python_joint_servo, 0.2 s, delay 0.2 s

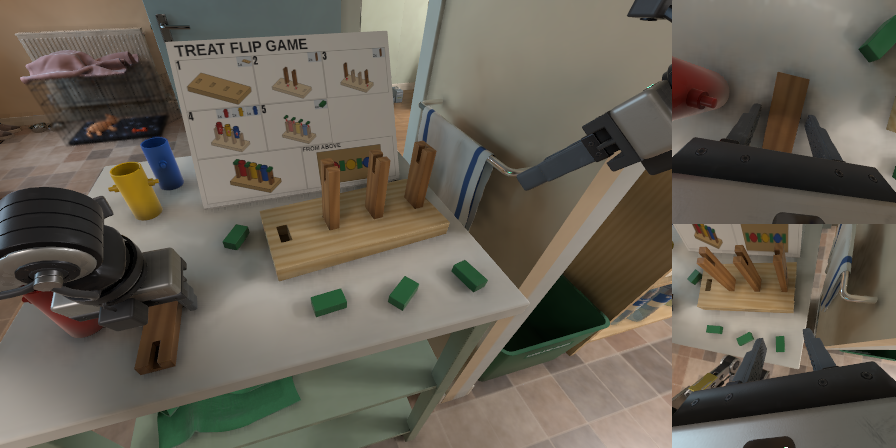R joints 68 82 -40 127 -84 80 15, 400 -274 194, 49 30 -82, 52 -86 0, 52. L joints 73 60 -80 135 -117 91 84, 373 211 17, 31 6 -95, 19 -98 0, 62. Torso joints 346. Base. Camera 123 -7 377, 74 -6 -67, -9 -100 0
right.servo_j([1.182, 1.426, -0.695, 2.222, -1.468, 1.403, 0.264])
right.gripper.move(0.052)
left.servo_j([1.282, 1.046, -1.403, 2.351, -2.048, 1.580, 1.470])
left.gripper.move(0.062)
torso.move(0.346)
base.move(0.000, 0.000, 0.000)

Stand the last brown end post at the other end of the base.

left.servo_j([1.282, 1.046, -1.403, 2.349, -2.048, 1.579, 1.469])
left.gripper.move(0.028)
